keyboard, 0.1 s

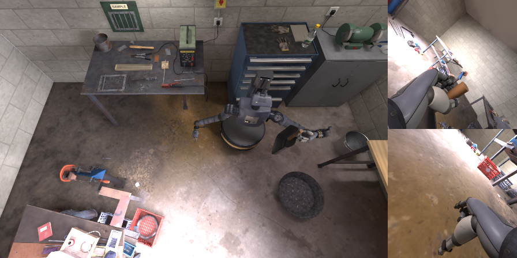R 8 2204 877, 0 100 0, -20 0 -98, 72, tips 15 -12 123, 15 105 124, 6 44 74, -10 40 66, -21 39 60. L 817 1358 577, -89 0 45, 45 0 89, 22, tips 14 -28 124, 21 -65 125, 4 -65 125, -13 -65 121, -27 -61 109. Base. Camera 2280, -1 91 41, 100 1 0

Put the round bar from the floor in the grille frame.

R> x1 L> x15 thumb 1 0 -1 B 1 0 -3.8
